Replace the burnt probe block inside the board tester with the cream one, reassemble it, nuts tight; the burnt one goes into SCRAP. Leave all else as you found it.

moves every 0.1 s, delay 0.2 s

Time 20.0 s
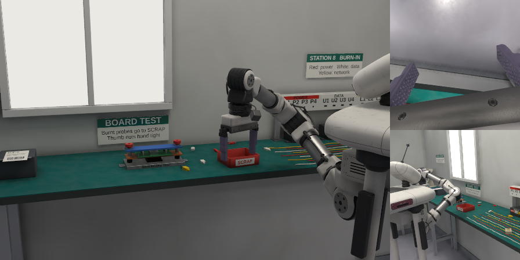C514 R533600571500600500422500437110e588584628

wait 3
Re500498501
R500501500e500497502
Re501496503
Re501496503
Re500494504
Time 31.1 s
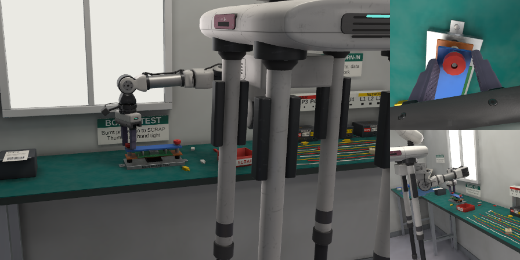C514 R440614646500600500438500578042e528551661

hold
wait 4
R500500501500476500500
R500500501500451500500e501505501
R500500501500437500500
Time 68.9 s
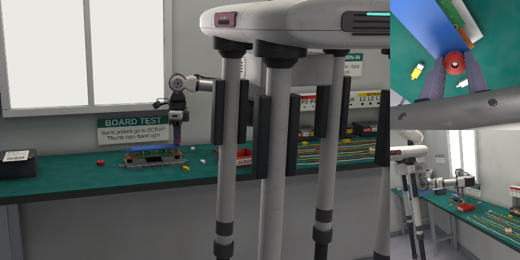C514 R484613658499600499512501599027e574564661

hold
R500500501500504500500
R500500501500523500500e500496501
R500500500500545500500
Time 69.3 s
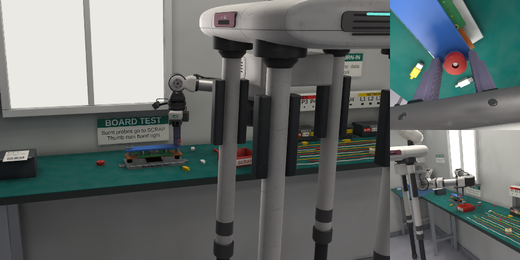C514 R484613658500600500510500600038e573564661

R500500500500558500500e500497501
R500500500500561501500
R500500500501562501500e501497500
R500500499501561500500
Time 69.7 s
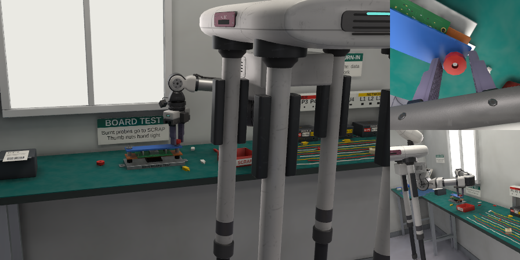C514 R484613658500600500565500576038e573563661

R500500500500561500500
R500500500500561501500
R500500501500562501500
R500500500500561500500
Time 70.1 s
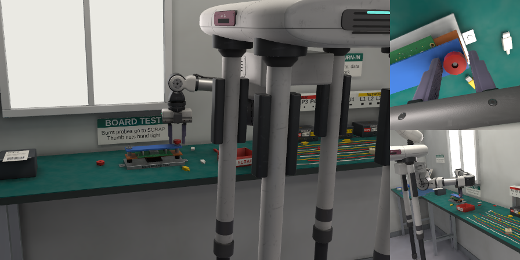C514 R484613658500600500600500502038e573563661

R500500500500561500500
R500500500500561500500
R500500500500562501500
R500500500500562501500
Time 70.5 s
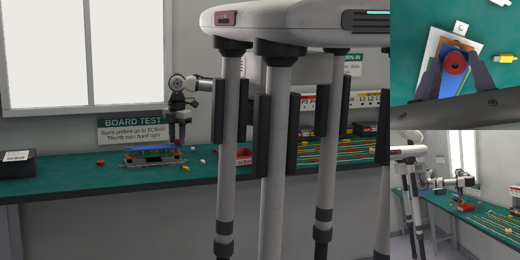C514 R484613658500600500568500427038e573565661

R500500500500561500500
R500500500500561500500
R500500500500561500500
R501500500500561500500
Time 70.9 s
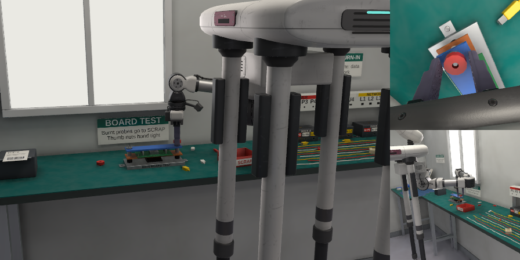C514 R484613658500600500490500401038e573567661

R500500500500561500500
R500500500501561501500
R500500500501561501500
R500500500500562500500
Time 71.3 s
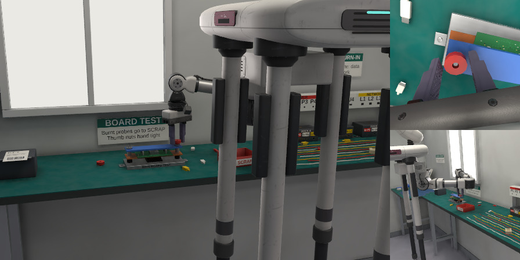C514 R484613658500600500419500441038e573569661

R500500500500562500500
R500500500500561501500
R500500500501561501500
R500500500500557501462
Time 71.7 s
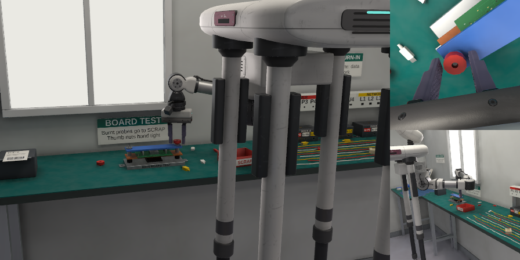C514 R484613658500600500402500522038e572571661

R500500500500538500500
R500500500500516500500
R500500500
hold
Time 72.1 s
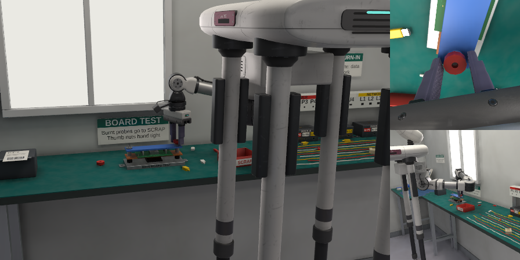C514 R484613658500600500434500575035e572574661

hold
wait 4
Re510429499
R501501499e508416498
hold
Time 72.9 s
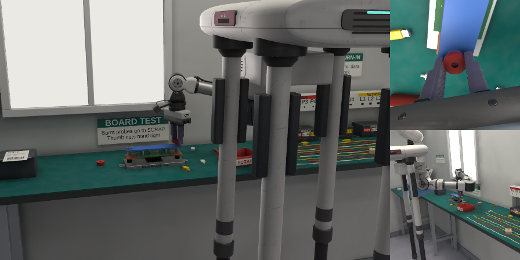C514 R484613658500600500436500577027e572574661

hold
hold
hold
R500501499500477500500
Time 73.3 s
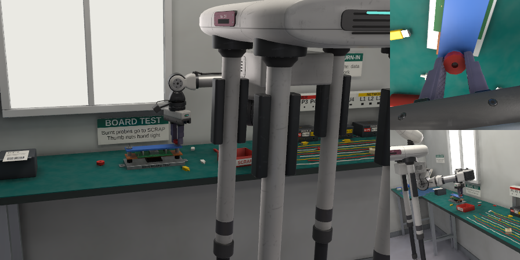C514 R484613658500600500436500577027e574553660

R500501499500453499500e500506501
R501501499500439499500
R501501499500438499500e501504500
R501501499500438499500
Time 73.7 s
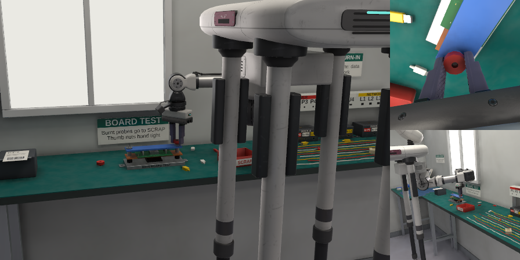C514 R484613658500600500411500546027e574554660

R501501499500438499500
R501501499500438498500e500505501
R501501499500438498500
R501501499500438498500e498504501
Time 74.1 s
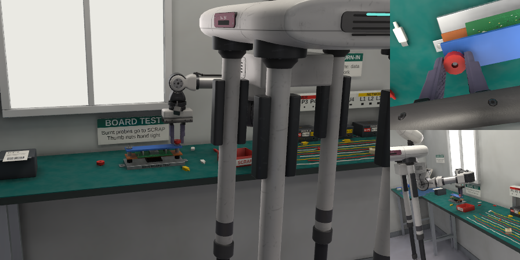C514 R484613658499600500403499474027e575557660

R502501499500438498500
R502501499500438498500e500502500
R502501499501438498500
R502501500501438498500e499503501
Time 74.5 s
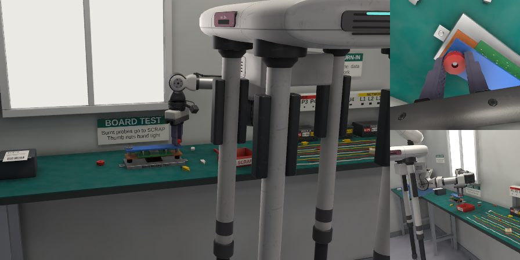C514 R484613658499600499465499406027e574559660

R502501500501438498500
R502501500501438499500e500501500
R502501500500438499500
R502501500500438499500e500502500
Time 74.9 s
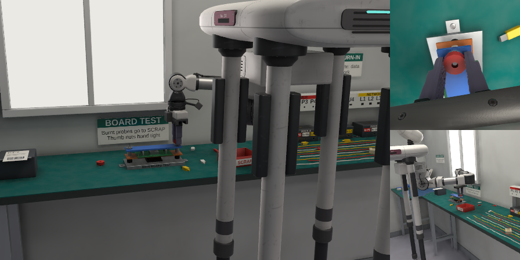C514 R484613658499600500546500411027e574560661

R502501500501438499500
R502501500501438499500
R501501500501438499500e499504501
R501501500500438499500
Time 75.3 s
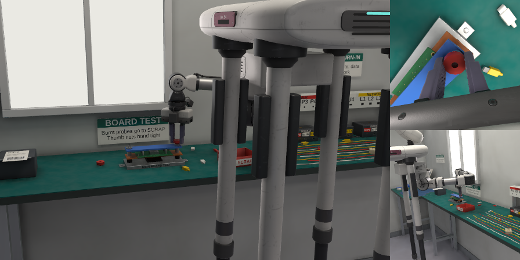C514 R484613658499600500597501476027e574561661

R501501500500438499500e498501501
R501501500501438499500
R501501500501438499500
R501501500501438499500e499500501
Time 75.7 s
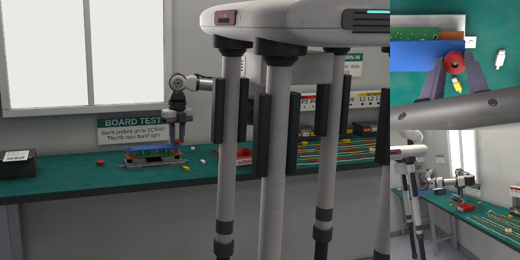C514 R484613658499600499588501548027e574563661

R501501500501442498511
R501501500501462499500
R501501500501484499500
hold
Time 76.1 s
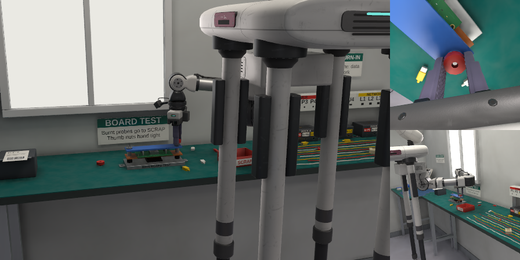C514 R484613658499600500523501597027e574564661

hold
hold
R500500500500504500500
R500500500500523500500
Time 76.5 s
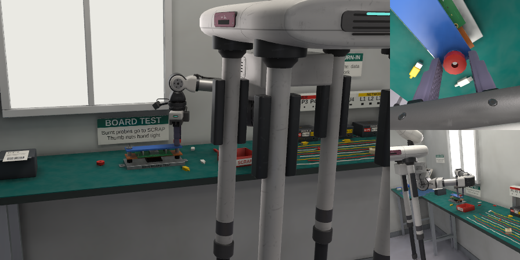C514 R484613658500600500509500600038e574564661

R500500500500545500500e500497501
R500500500500558501500
R500500500500561501500e501496501
R500500500500562501500
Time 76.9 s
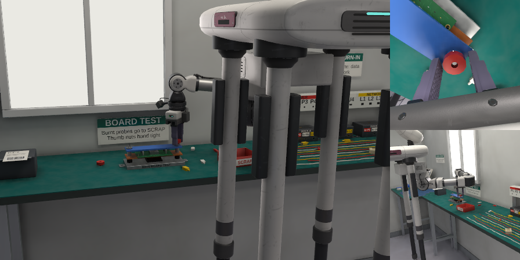C514 R484613658500600500547500588038e574564661

R500499500500562500500e499496499
R500500500500561500500
R499500500500561500500e500494500
R500501500500561500500
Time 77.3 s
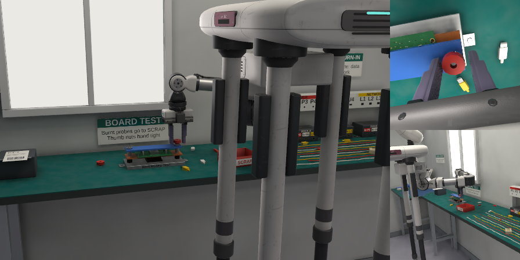C514 R484613658500600500594500533038e574563661

R500500500501561500500
R500499500501561500500e500494500
R500500500500561501500
R500500500500562501500e501494499
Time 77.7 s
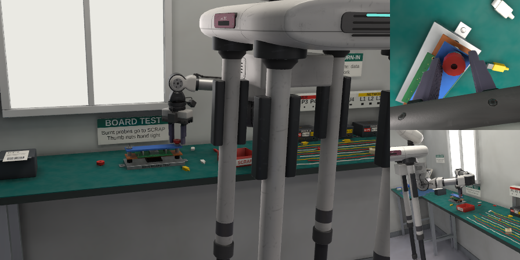C514 R484613658500600500582500443038e574562661

R500501500500562501500
R500500500500561500500
R500498500500561500500e500494501
R500500500500561500500
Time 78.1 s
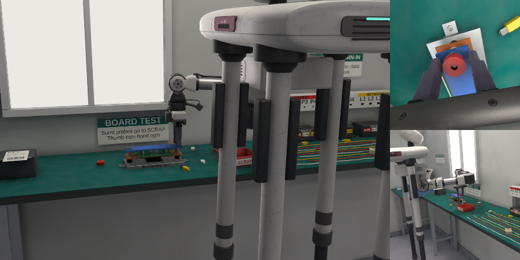C514 R484613658500600500511500401038e574560660

R500500500501561501500e501494500
R500502500500561501500e502495499
R500500500500562501500
R500500500500562500500
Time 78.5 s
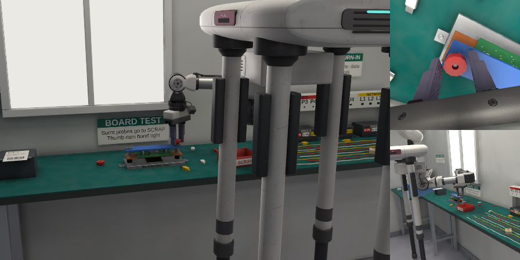C514 R484613658500600500433500426038e574558661

R500499500500561500500e499494500
R500500500500561501500
R500500500500561501500e500492499
R500500500500561501500
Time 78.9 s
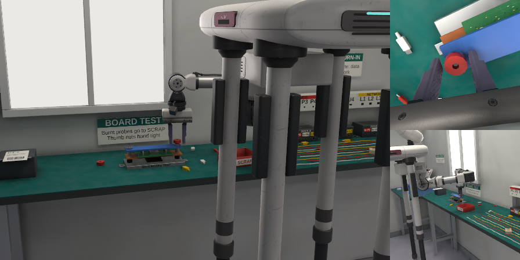C514 R484613658500600500400500501038e574556660

R500499501500557500462e499491499
R500500500500538500500
hold
R500500500500503500500
